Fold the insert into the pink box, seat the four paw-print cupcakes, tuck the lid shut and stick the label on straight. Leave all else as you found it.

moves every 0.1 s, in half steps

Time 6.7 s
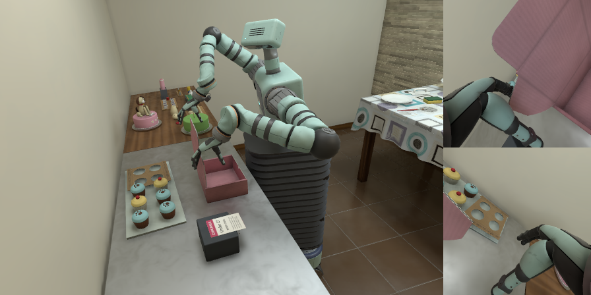C528 R451625552500600500400500496081t513490603i518589604m503590605e484540615 L477629458500600500600500504081t513510603i518411604m503411605e566600428

R501498502 L501496502
R503490503 L503490503e500488498
R503474503500500502500e501484502 L503474503500500502500e504466499
R503456503e503472505 L504456501e506444499
R505450503e505464503 L506450501e504434499
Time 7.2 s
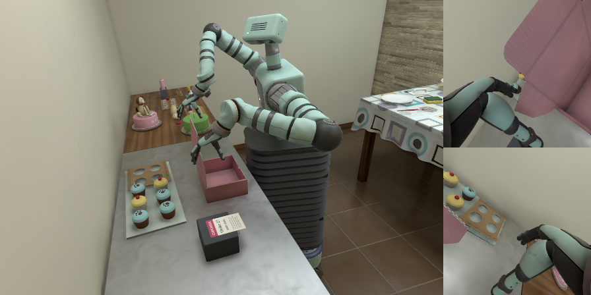C528 R451619552499600500400499496081t513490603i518589604m503590605e485536616 L477623458499600500600501504081t513510603i518411604m503411605e567593428

R503454503e504466501 L503452503e500438498
R500464502e500472498 L501462502e499444498
R498480501500500498500e496486499 L500478502e498462500
R498494501 L498494501500500498500e496486499
Le496502499
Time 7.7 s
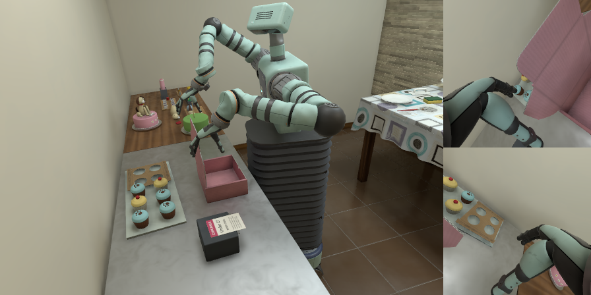C528 R451613552500600500400500496081t513490603i518589604m503590605e485530617 L477617458500600500600500504081t513510603i518411604m503411605e567581428

R501498502
L503494503
hold
R506496501498500500500
R511502498495502495500
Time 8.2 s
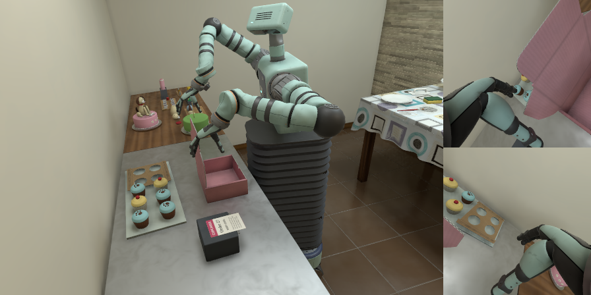C528 R452613552501600499400501496081t513490603i518589604m503590605e485530617 L477617458500600500600500504081t513510603i518411604m503411605e567582428

R518510492489504487500
R533518483481506477500e488516507
R549522475473510465500e485522511
R564520464466516455500e477534517
R575514454458522445500e474542523
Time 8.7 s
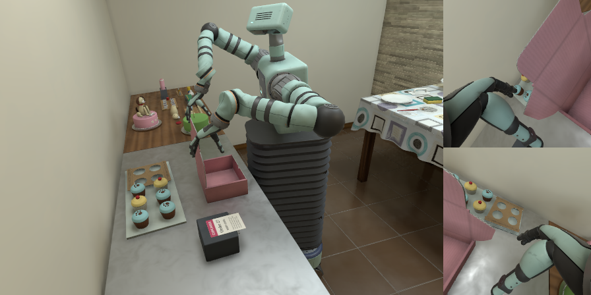C528 R465619543530592474405531503081t513490603i518589604m503590605e481536620 L477617458500600500600500504081t513510603i518411604m503411605e567582428

R582502448450528434500e472550530
R584482440444536423500e470562538
R577458438441542414500e471570544
R560432440439550405500e474578549
R535408447436558396500e477588554
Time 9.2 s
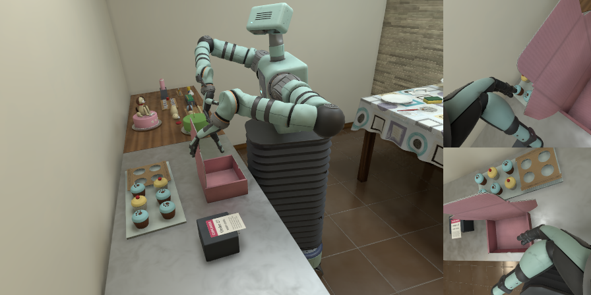C528 R485606525556525421457590498081t513490603i518589604m503590605e474551630 L477617458500600500600500504081t513510603i518411604m503411605e567582428

R499392461436564388500e484592558
R459386482438568380500e492596560
R420394509442572375500
R383412540445574370500
R359440571446576366500
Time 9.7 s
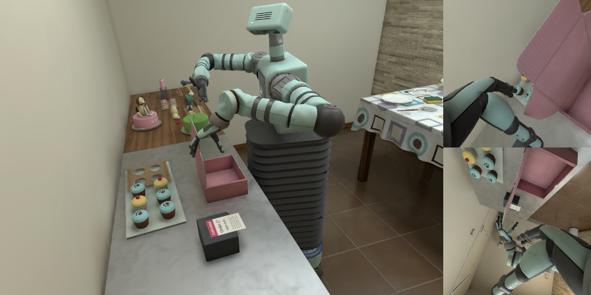C528 R462578526472453416546570445081t513490603i518589604m503590605e473575646 L477617458500600500600500504081t513510603i518411604m503411605e567582428

R351478600450574367500e530596563
R358516622451572369500e538594563
R378552639457570372500e547586561
R407576648462568378500e553576560
R442592648466562385500e557566555
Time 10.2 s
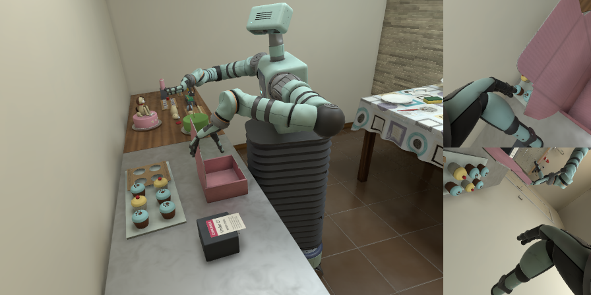C528 R427591562405515473525484405081t513490603i518589604m503590605e484597663 L477617458500600500600500504081t513510603i518411604m503411605e567582428

R477602640472556393500e560556551
R506602631477550400500e561546547
R531596619483544407500e560536543
R553586603488538415500e557528538
R567572590490532423500e556522534
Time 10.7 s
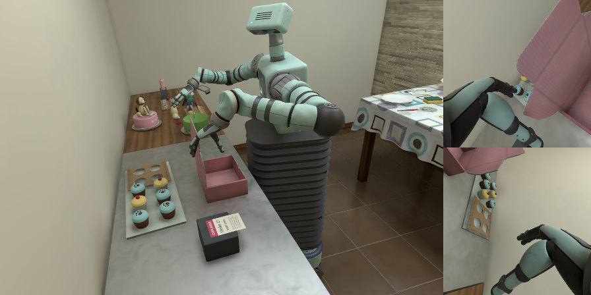C528 R432617593440580496467471410081t513490603i518589604m503590605e500608676 L477617458500600500600500504081t513510603i518411604m503411605e567582428

R572558577494524433500e552516531
R571544564498520442500e543510525
R567534553500516449500e536504521
R562524542500512457500e531502518
R552514533500508467500e525500514
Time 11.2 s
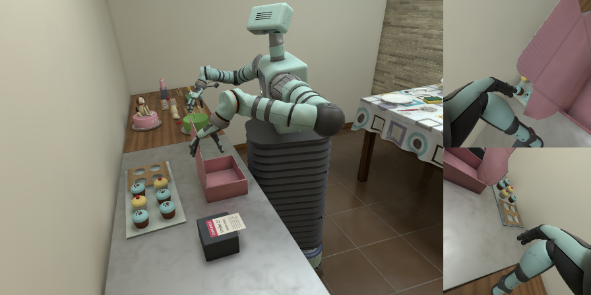C528 R453631610490599500441494420081t513490603i518589604m503590605e513611683 L477617458500600500600500504081t513510603i518411604m503411605e567582428

R539508526500506475500e520500511
R525504516500502484500e511500505
R513500507e503498503
R505498503500500498500e500498500
hold
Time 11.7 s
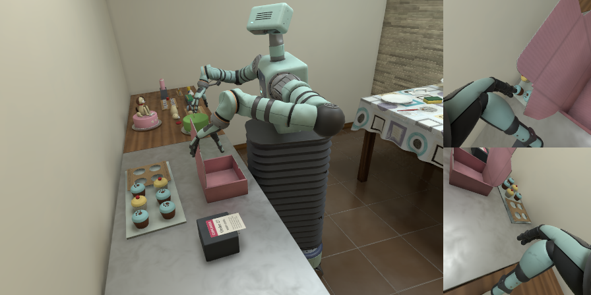C528 R458632613500600500439500421081t513490603i518589604m503590605e516611685 L477616458500600500600500504081t513510603i518411604m503411605e567582428

hold
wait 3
R504496501
hold
R504496501
hold
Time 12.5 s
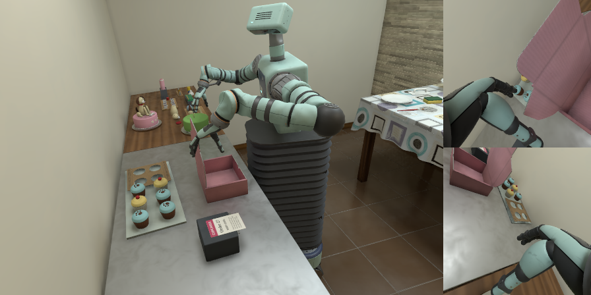C528 R459631613500600500439500421081t513490603i518589604m503590605e516611685 L477617458500600500600500504081t513510603i518411604m503411605e567582428

hold
hold
B499500504
B498500511
B497499519
B496499528
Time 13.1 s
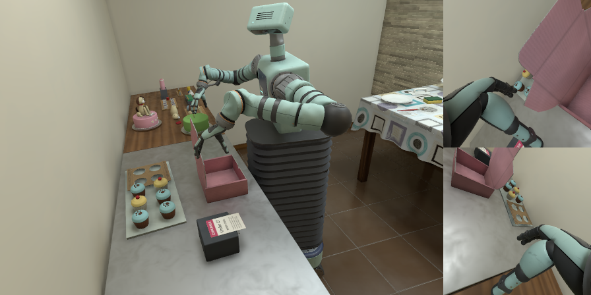C528 R457631609500600500442500418081t513490603i518589604m503590605e513611684 L482617455500600500600500508081t513510603i518411604m503411605e572582428

B494499536
B493499544
B492498551
B491498557
B490498563
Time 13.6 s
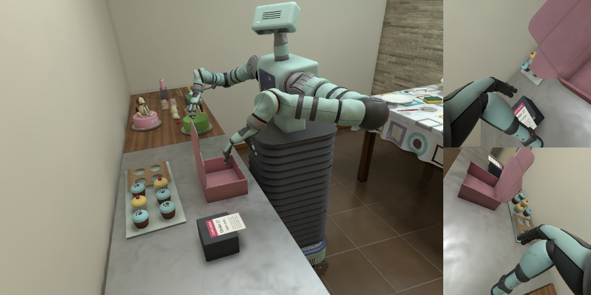C528 R455631590500600500459500409081t513490603i518589604m503590605e496611675 L508617444500600500596500527081t513510603i518411604m503411605e599582434

B489497568
B488497572
B488497576
B487497578
B487497580
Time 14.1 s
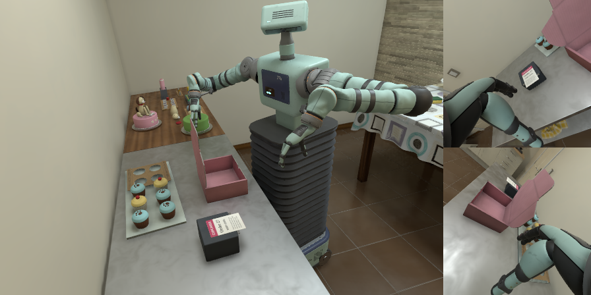C528 R458631561500600500486500401081t513490603i518589604m503590605e474611655 L551617436500600500585500553081t513510603i518411604m503411605e640582452

B487497582
B487497582
B487497580
B487497578
B488497576
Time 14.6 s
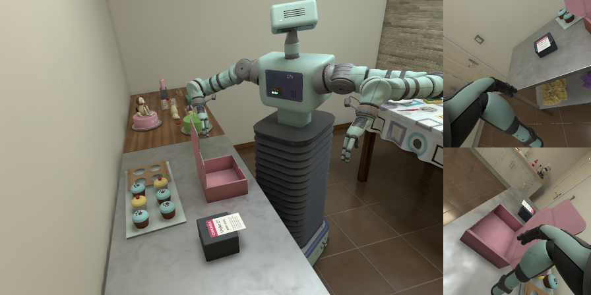C528 R470631533500600500517500401081t513490603i518589604m503590605e457611627 L597617442500600500565500576081t513510603i518411604m503411605e677582484

B489497573
B489497568
B490498563
B491498557
B492498550
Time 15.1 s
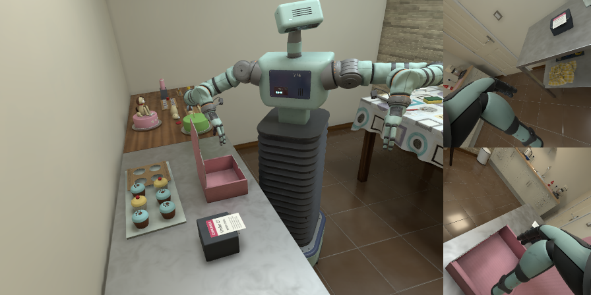C528 R484631515500600500539500408081t513490603i518589604m503590605e450611600 L628617455500600500546500589081t513510603i518411604m503411605e699582518

B493499543
B494499536
B495499528
B497499519
B498500511
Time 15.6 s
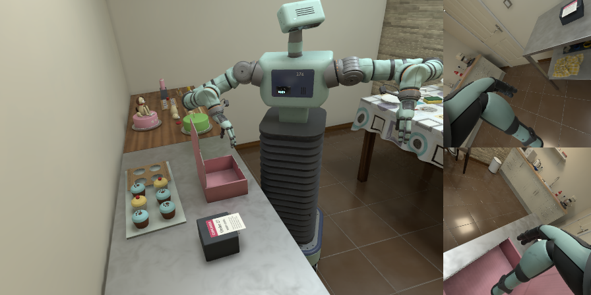C528 R494631507500600500550500413081t513490603i518589604m503590605e449611587 L644617465500600500534500594081t513510603i518411604m503411605e706582536

hold
hold
hold
hold
hold
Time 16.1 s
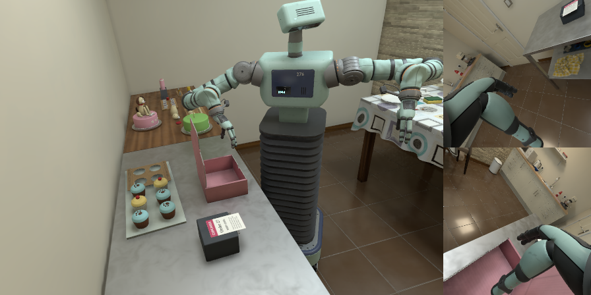C528 R494631506500600500551500414081t513490603i518589604m503590605e449611586 L645617465500600500534500594081t513510603i518411604m503411605e707582537

R488502518t500501501i500499501m500498500
R473508535t500505501i500495501m500495500
R455516559t500504501i500495501m500495500
R438524580t500507501m500499500e509498609
R429528592t500516502i500495501m500497500e522504621
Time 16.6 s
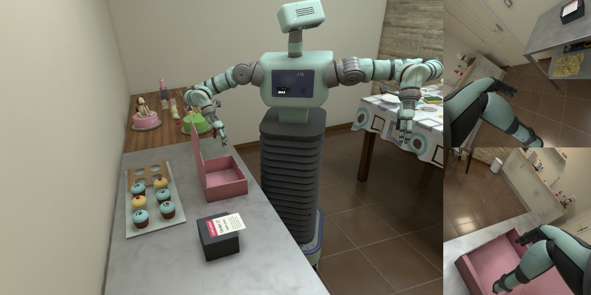C528 R483636520501600499551499414074t513496605i518580607m503585605e449610604 L645617465500600500534500594081t513510603i518411604m503411605e707582538

R425530597t500501500i500503499m500499500e535506620
R423530597t500496499e545508612
R423530597e550510599
R420530592502502500500e550510582
R419530581502504500500e543510562
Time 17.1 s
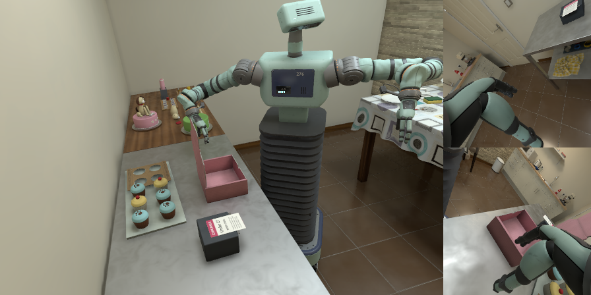C528 R462645546501600499550499413074t513496604i517580607m503584605e462613633 L645616466500600500534500594081t513510603i518411604m503411605e707581537

R412526551501514502500t500499500e524508528
R406522514501526502500e503510497
R399520476502538500500e483510467
R393518448502546500500e470512444
R390514436501548502500
